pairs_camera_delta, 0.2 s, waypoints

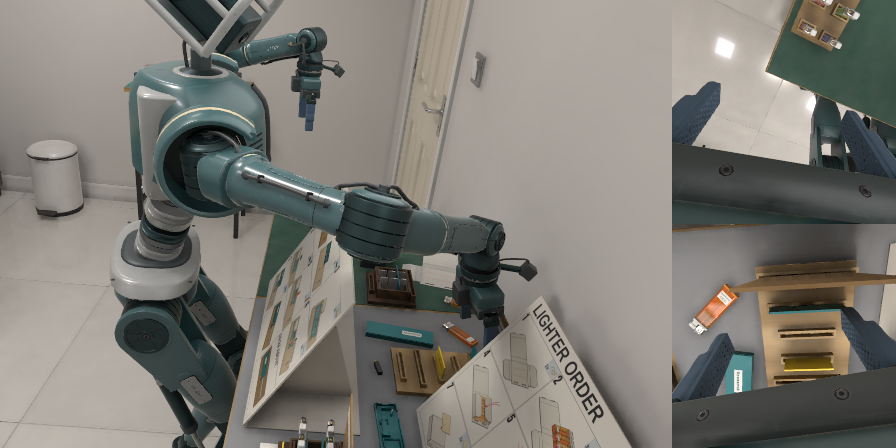R 266 201 1015, 9 87 49, 17 47 -87, 99. L -83 -286 1467, -11 88 46, 20 47 -86, 110. Base. Camera 708, 11 -88 -46

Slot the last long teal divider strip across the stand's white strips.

R: position x=+9 y=+16 z=-12 rotation rx=-0.7 ry=+6.0 rz=+1.9 | L: position x=+0 y=+0 z=+0
